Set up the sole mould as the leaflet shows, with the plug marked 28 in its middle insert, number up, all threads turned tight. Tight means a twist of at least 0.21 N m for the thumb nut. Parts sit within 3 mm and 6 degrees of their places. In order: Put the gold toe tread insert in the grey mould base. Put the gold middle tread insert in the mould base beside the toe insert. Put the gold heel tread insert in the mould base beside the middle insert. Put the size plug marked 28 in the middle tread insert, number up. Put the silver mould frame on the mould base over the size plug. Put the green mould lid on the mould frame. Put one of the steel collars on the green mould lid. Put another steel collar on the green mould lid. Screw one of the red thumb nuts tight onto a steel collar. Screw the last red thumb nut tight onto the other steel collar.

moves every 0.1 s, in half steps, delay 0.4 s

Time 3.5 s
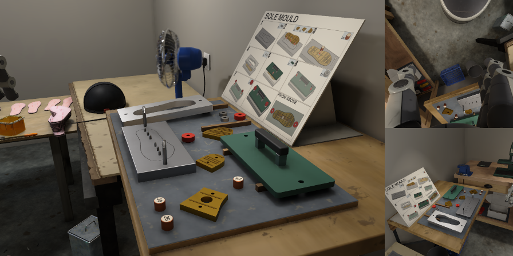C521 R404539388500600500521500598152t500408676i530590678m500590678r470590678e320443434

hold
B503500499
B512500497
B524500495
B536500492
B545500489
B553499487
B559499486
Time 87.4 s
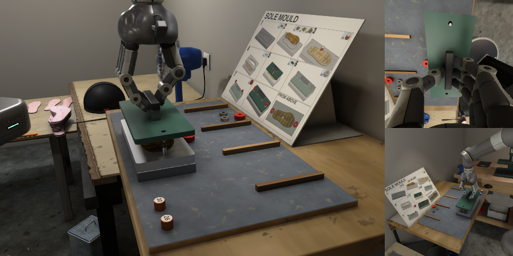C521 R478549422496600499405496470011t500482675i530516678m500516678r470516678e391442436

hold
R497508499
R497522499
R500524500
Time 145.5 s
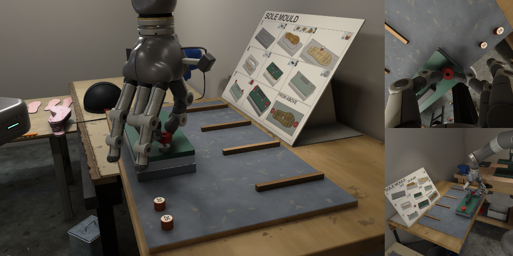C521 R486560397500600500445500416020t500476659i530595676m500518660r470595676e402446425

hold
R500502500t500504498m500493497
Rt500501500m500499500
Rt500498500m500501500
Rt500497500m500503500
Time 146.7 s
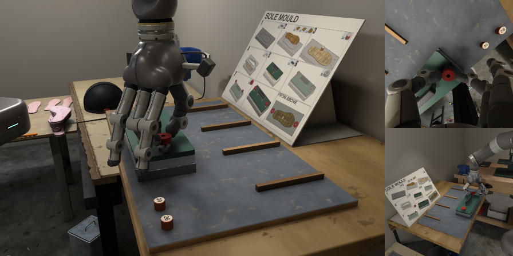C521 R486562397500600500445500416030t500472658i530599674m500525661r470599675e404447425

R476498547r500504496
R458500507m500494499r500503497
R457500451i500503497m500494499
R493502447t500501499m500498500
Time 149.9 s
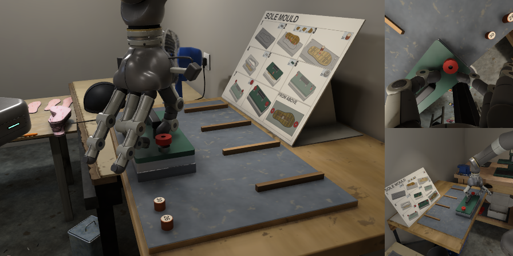C521 R479564397501600500445500416030t500471658i530622659m500525660r470625657e400445425

R542500548t500504499
R504500553t500501500
R455500522
R438500529t500499500
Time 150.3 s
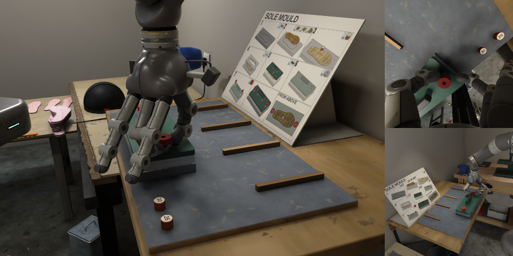C521 R489564391500600500445500416031t500471658i530622659m500525660r470625657e409450423

R457500558m500497499
R483500548m500495498
R495500516m500494497
R497500495m500498499
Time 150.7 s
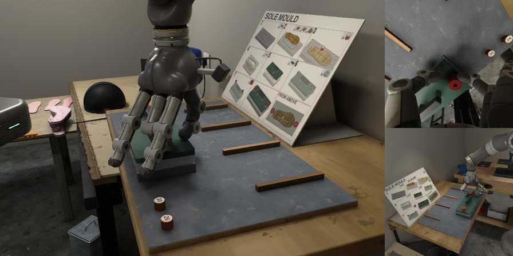C521 R488564398500600500445500416033t500473658i530622659m500529661r470625657e404447426

R498500496
R500500500m500501501
hold
R486500478
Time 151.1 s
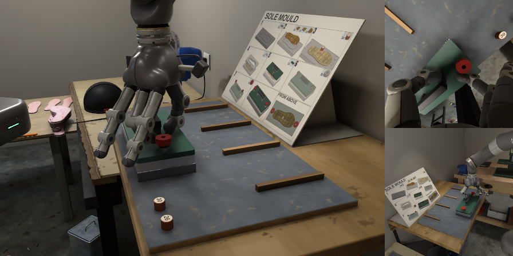C521 R484564406500600500446500416029t500472658i530622659m500525659r470625657e401445428

R461500442
R474500437
R522498465
R552500478t500502500
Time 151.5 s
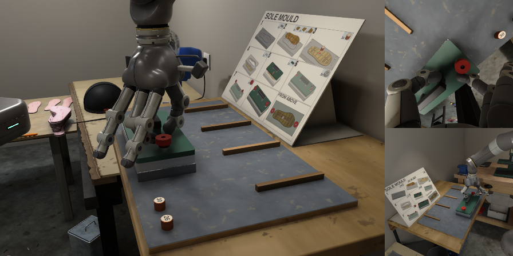C521 R483564406500600500446500416030t500472658i530622659m500525660r470625657e400445427

R553500450
R542500463t500504499
R546500525
R527500561
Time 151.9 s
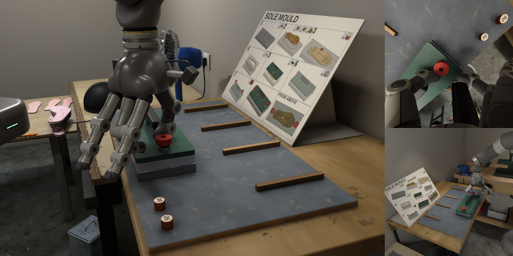C521 R483564397500600500446500416032t500470658i530622659m500526660r470625657e404447425

R477502538t500500499
R445498521t500499500
R446500548m500497499
R458500537
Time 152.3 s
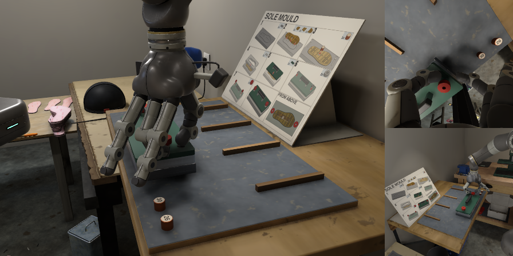C521 R493564396500600500445500416030t500473658i530622659m500526660r470625657e410450425

R454502475m500494498
R472500440m500497499
R519500464t500501500m500499500
R552500478
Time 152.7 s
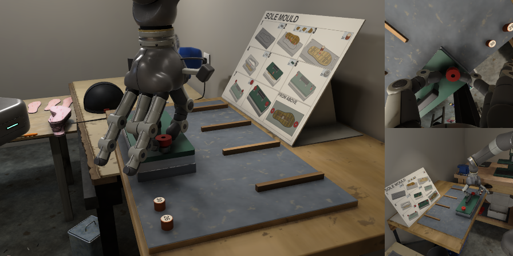C521 R484564404501600500445500416033t500472658i530622659m500529661r470625657e401445427

R553500450m500501500
R542500463t500503499
R545500523
R527500558
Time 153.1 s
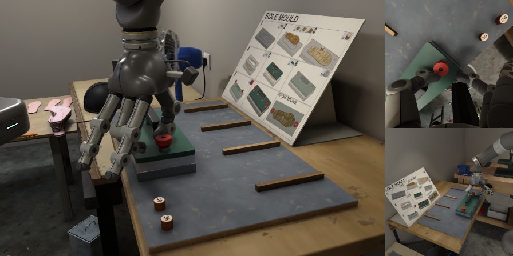C521 R483564397501600500446500416031t500470658i530622659m500525660r470625657e404447425

R477500538t500501500
R445498521t500499500
R446500548m500497499
R458500535t500499500m500495499
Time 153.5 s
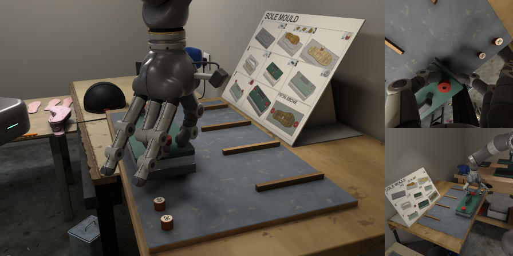C521 R493565396500600500446500416030t500472658i530623659m500526660r470625657e410450425

R454502475m500493498
R472500440m500497499
R518500463t500501500
R551500477m500501500
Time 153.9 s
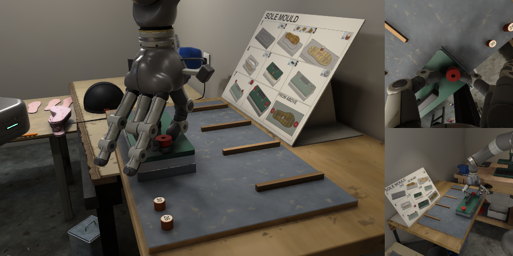C521 R484565404501600500446500416034t500472658i530623659m500530661r470625657e401445428

R553500450t500503499
R542500463
R545500523t500504498
R528500560t500502499
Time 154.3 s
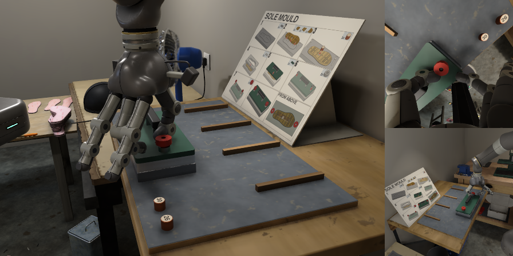C521 R483564397501600500446500416031t500470659i530623659m500525660r470625657e404447425

R477502538
R444498519
R444500547t500500501
R458500537m500495499
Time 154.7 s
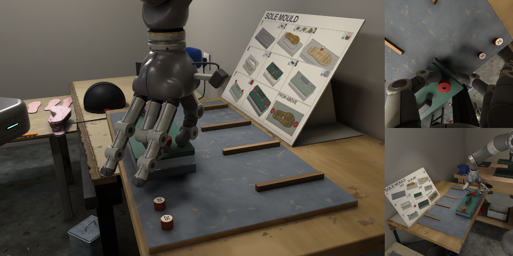C521 R493565396500600500446500416030t500472657i530623659m500526660r470625657e410450426

R454502475m500493498
R471500438m500497499
R518498463
R552500478t500501499m500501500
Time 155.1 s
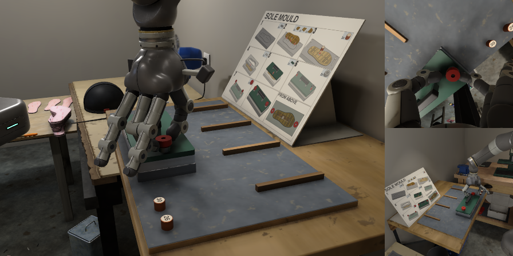C521 R484565404501600500446500416033t500473658i530623659m500529661r470625657e401445428

R553500448
R541502462t500502498
R546500525t500504498
R527500561t500502499
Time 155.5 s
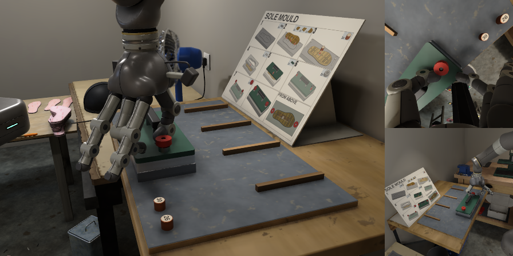C521 R483565397501600500446500416030t500471659i530623659m500524660r470625657e404447426

R476500536
R452498504
R463500504m500498500
Rm500497500
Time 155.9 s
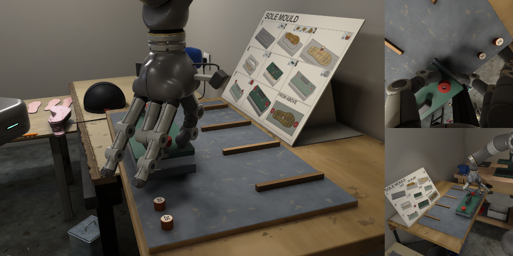C521 R493565397500600500446500416030t500472657i530623659m500525660r470625657e410450426

hold
Rm500495499
R492500518t500500501m500495499
R482502546
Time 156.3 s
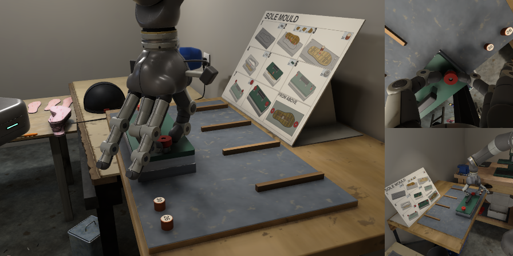C521 R487565398501600500446500416033t500473657i530623659m500528661r470625657e405447426

R467500532m500493498
R453500476m500490497
R473500442m500497499
R520500462t500501499m500502500
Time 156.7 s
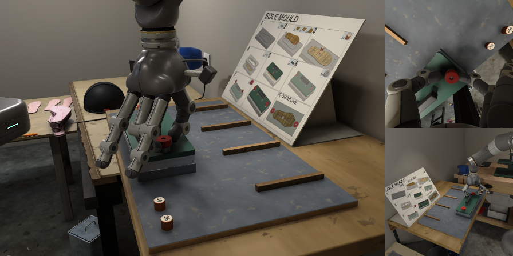C521 R486565400500600500445500416034t500473658i530623659m500530662r470625657e403446428

R551500477
R553500448e542522477
R543502462
R545498523t500504498
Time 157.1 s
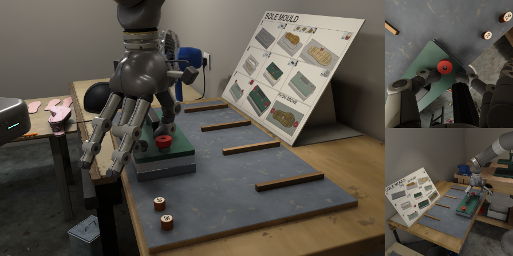C521 R480565397500600501445501416029t500471659i530623659m500523660r470625657e402446426

R526498559t500502499
R477502538
R452500504
R462500505
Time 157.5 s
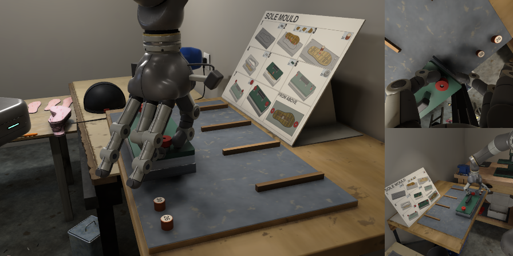C521 R491565392500600500445500416031t500471658i530623659m500525660r470625657e410450424

hold
hold
Rm500495499
R492500518m500495499
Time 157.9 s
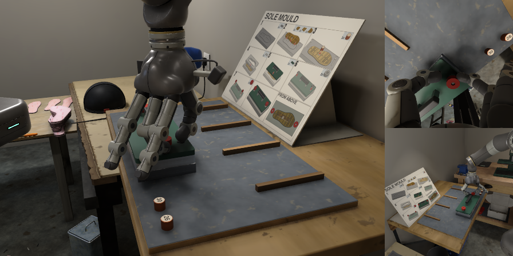C521 R487565398500600500446500416031t500473657i530623659m500527660r470625657e405447426

R481500545m500494499
R465500531t500500501m500492498
R453500473m500490497
R473500442m500497499
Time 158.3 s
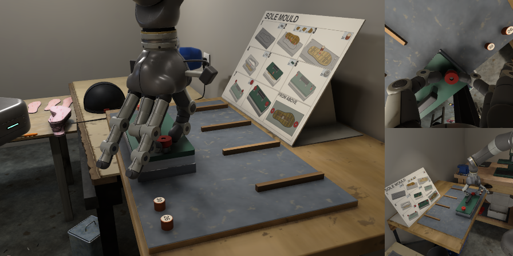C521 R487565399500600500445500416033t500473657i530623659m500529661r470625657e404447426

R521500463m500502500
R551500477t500501499
R554500450
R543502462
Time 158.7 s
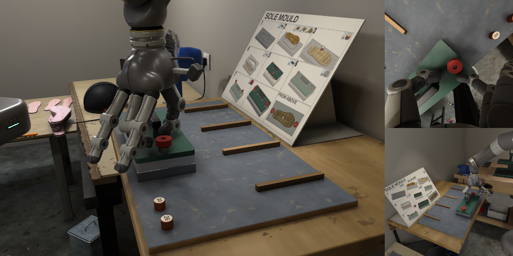C521 R480565399501600500445500416028t500471658i530623659m500523659r470625657e400445426

R544500522
R526498559
R477500538
R453498505
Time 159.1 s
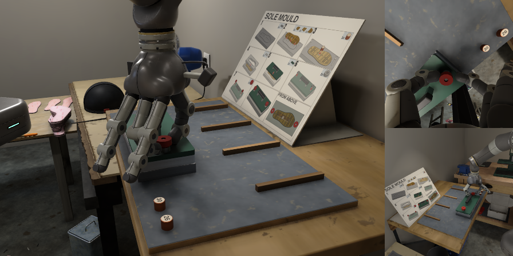C521 R489565391500600500446500416032t500470659i530623659m500525660r470625657e408449423

R463500504
hold
Rm500497499
Rm500495499
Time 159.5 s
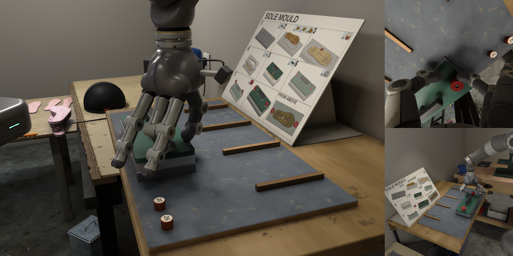C521 R490565397500600499446500416032t500472658i530623659m500528660r470625657e406448426

R497500499t500505500i500502498m500499499
R493500492
R492500490t500504500
hold
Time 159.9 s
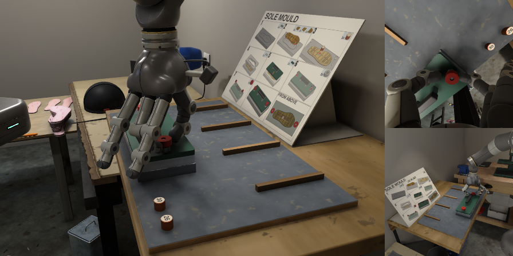C521 R487565398500600500446500416033t500472657i530623659m500529661r470625657e405447426

R498500496500504500500t500499499i500502498m500496499r500499501
R498500496500512500500t500507496i500499500m500485494r500495504
R497500499500522500500t500515491i500496503m500473485r500493506
R499500498500530500500t500521487i500494505m500468479r500492506
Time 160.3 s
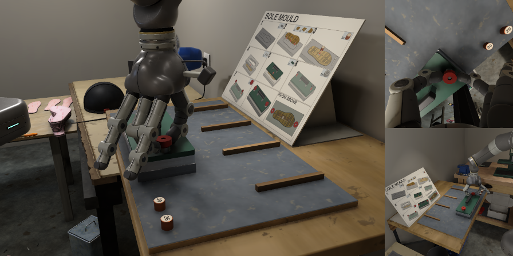C521 R486565397500600500446500416029t500476658i530622659m500528660r470625657e405447426

R499498498500534500500i500494504m500470481r500492506
R499498498500536500500t500522488i500495503m500469482r500492506
R499498498500538500500i500496503r500492505
R497496499500538500500i500499500r500492505
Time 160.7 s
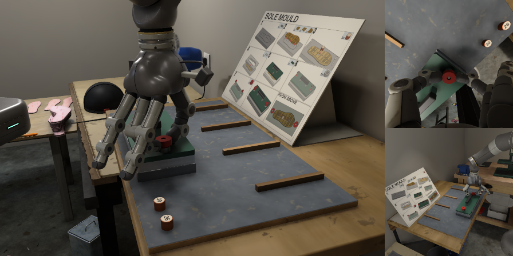C521 R486565397500600500436500423023t500476657i530616664m500522658r470620661e405447426

R497498499500532500500i500502499m500469481r500492505
R497498499500524500500r500492505
R497498499500516500500i500497502r500492504
R497498499500514500500i500498501r500492504
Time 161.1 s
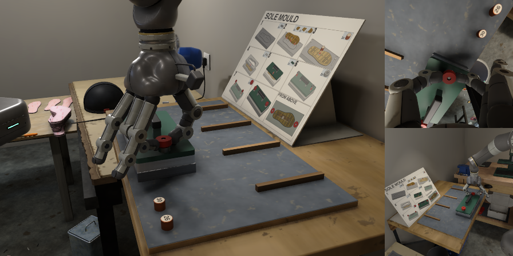C521 R486565397500600500418500443022t500477657i530606671m500522658r470610668e405447428

R497498499500514500500i500499500r500493504
R497498499502516499500i500499500r500495503
R497498499502516499500i500497502
R497498499500514500500i500494503
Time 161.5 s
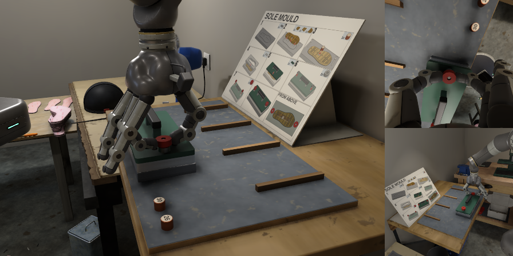C521 R486565397500600500410500456022t500477657i530607671m500522658r470601673e406448429

R497498499500514500500
R497498499500516500500i500498501
R497498499500516500500t500522487i500497501
R497498499500516500500
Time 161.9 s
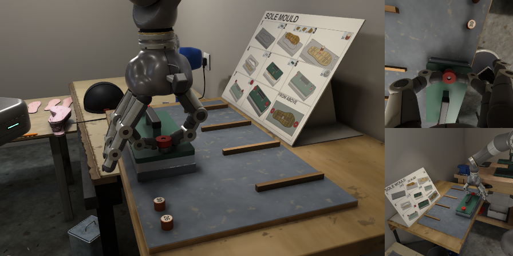C521 R486565397500600500407500464022t500476657i530605672m500522658r470595676e406448429

R498498496500520500500
R499498494500528500500i500496501
R499498494500536500500
R499498494501538497500
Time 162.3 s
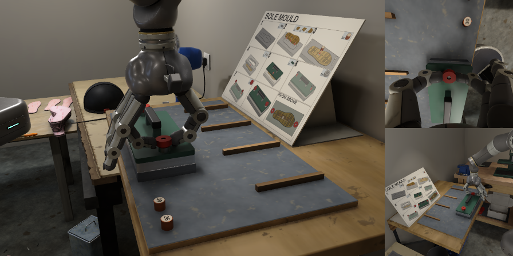C521 R486565398500600500404500474021t500477657i530599674m500521658r470595676e406448430

R499498494501538497500
R499498494500538500500
R498500496500530500500
hold
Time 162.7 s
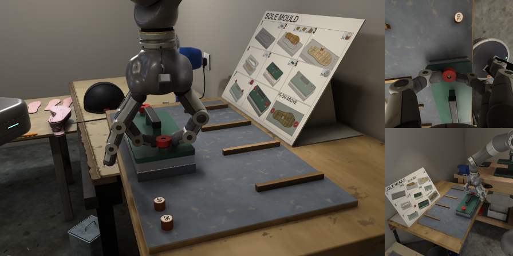C521 R486565398500600500400500495021t500477657i530595676m500521658r470595676e406448431

R498498496500506500500
hold
hold
Rt500511494m500483492
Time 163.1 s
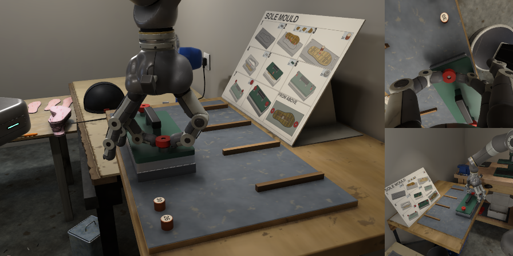C521 R486565398500600500402501517020t500477657i530594676m500521658r470595676e406448432

Rt500501500m500499500
Rt500498500m500501500
Rt500497500m500502500
Rt500497499m500502499
Rt500495500i500509496m500504500r500508496
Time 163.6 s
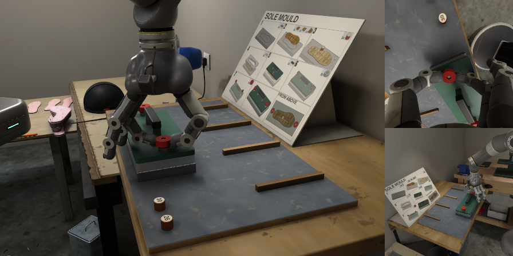C521 R486565398500600500402500518022t500476657i530594676m500522658r470595676e406448432

Rt500495500i500516492m500505501r500517491
Ri500521488r500523486
Rt500498501i500519487
Ri500514490m500501501r500513490
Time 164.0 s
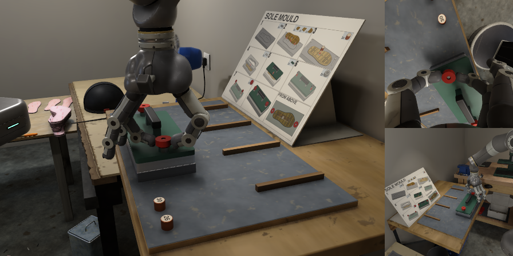C521 R486565397500600500402500519029t500473657i530596675m500525658r470596676e406448432

R500494500i500510492r500508493
R500484500r500506495
R498464501
R498442501
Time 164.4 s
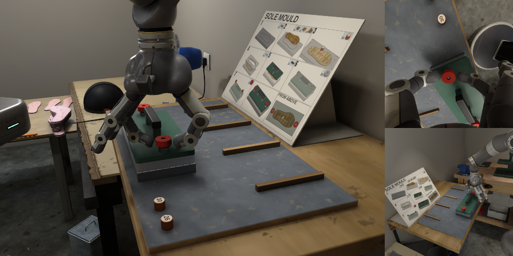C521 R486565397500600500402500519036t500469658i530619662m500528659r470618662e406448432

R500424500i500501499
R500414500
R500418500
R500430500
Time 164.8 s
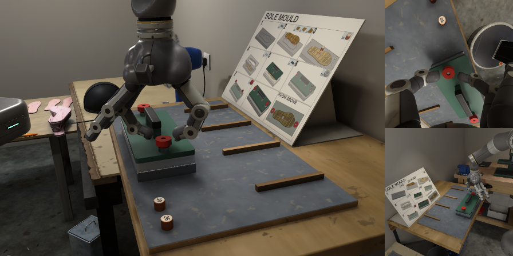C521 R486557397500600500402501519036t500469658i530624657m500529660r470625657e403446432

R500448500
R502468499
R502484499
R500494500
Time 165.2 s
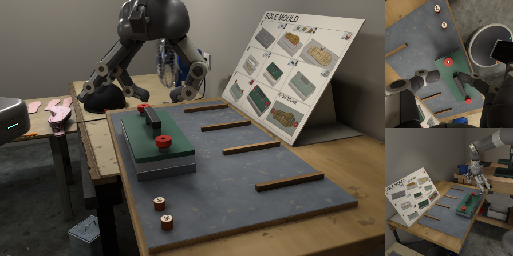C521 R485540397501600500402501519036t500469658i530625657m500529660r470624657e396443432

hold
hold
hold
hold
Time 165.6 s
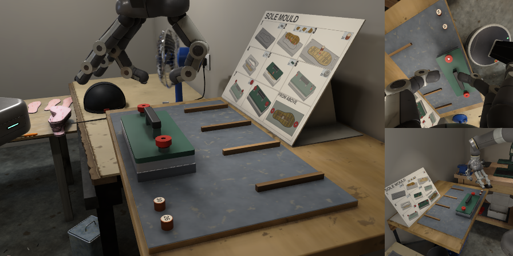C521 R486535397500600500402500519036t500469658i530625657m500529660r470624657e395443432

hold
hold
hold
hold
